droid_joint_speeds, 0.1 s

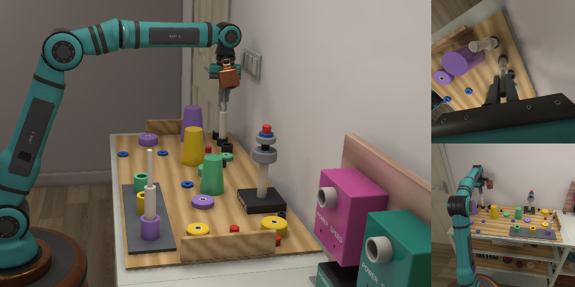R joints -39 16 74 0 89 110, 654 480 1011, 0 0 -100, 95 32 0, 11. Base. Camera 1163 -1150 1436, -29 90 -33, 95 32 4

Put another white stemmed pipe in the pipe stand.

[0.00, 0.01, -0.13, 0.00, 0.12, 0.00, 0.94, 0.000, 0.000, 0.00]
